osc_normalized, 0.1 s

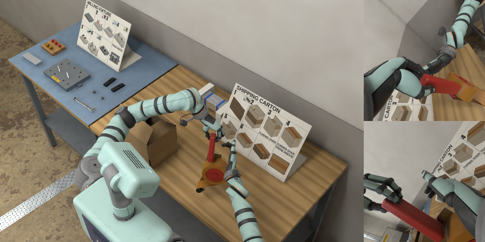R 509 55 314, -5 94 33, 98 12 -18, 0, tips 54 80 67, 20 67 88, 4 71 93. L 496 72 368, 1 0 -100, -42 91 0, 16, tips 15 -24 104, 19 -53 105, 4 -52 104. Base. Camera -330 -650 1643, 46 50 -73, 70 -72 -5

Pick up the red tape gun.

[-0.050, 0.090, 0.001, 0.000, 0.000, 0.000, 1.00, 0.000, 0.000, 0.000, 0.000, 0.000, 0.000, 0.000, 0.000, 0.000, 0.002, 0.004, -0.001, 0.000, 0.000, 0.000, 0.98, 0.000, 0.000, 0.000, 0.000, 0.000, 0.000, 0.000, 0.000, 0.000, 0.000, 0.000, 0.000]
